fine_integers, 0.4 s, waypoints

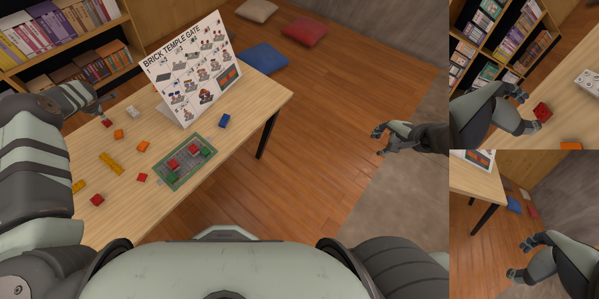R 391 -442 939, -2 0 -100, 98 -17 -2, 44, tips 13 11 104, 20 67 105, 5 68 105, -8 34 55. L 615 507 785, -1 0 -100, -64 -77 0, 45, tips 12 -10 104, 20 -67 105, 5 -68 105, -8 -34 55. Base. Head 0 62. Camera 116 -1 1423, 47 0 -88, 0 -100 0
39066,-44198,93886,-23987,-20101,183,4373,1295,1114,10406,1964,6741,10534,531,6753,10499,-826,3369,5549,61512,50739,78460,-29533,10636,114,4453,1199,-1041,10417,2023,-6737,10522,484,-6771,10507,-834,-3396,5535,0,0,0,-14,10822

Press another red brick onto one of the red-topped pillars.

39046,-44180,93905,-23985,-20100,179,4363,1286,1141,10403,1961,6772,10531,557,6776,10492,-824,3378,5510,60680,51522,77982,-29776,9943,135,4451,1205,-1050,10419,2021,-6755,10524,481,-6757,10503,-836,-3395,5545,2,10,-3,-15,10816
